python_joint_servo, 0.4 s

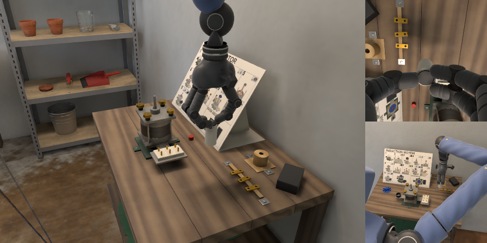R joints 123 39 -122 104 -75 21 -33, 767 -268 178, 0 -1 -100, -100 -7 0, 14, tips 0 -22 159, 15 14 160, -15 16 160. Torso joints 626. Base. Camera 481 -882 542, 28 84 -47, 95 -31 0
arm.servo_j([2.147, 0.685, -2.121, 1.816, -1.311, 0.371, -0.585])
arm.gripper.move(0.014)
arm.move_thumb(0.000, -0.022, 0.159)
arm.move_index(0.015, 0.014, 0.160)
arm.move_middle(-0.015, 0.016, 0.160)
torso.move(0.626)
base.move(0.000, 0.000, 0.000)

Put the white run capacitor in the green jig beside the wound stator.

arm.servo_j([2.245, 0.563, -2.109, 1.874, -1.270, 0.485, -0.413])
arm.gripper.move(0.000)
arm.move_thumb(0.000, -0.016, 0.156)
arm.move_index(0.015, 0.010, 0.158)
arm.move_middle(-0.015, 0.012, 0.158)
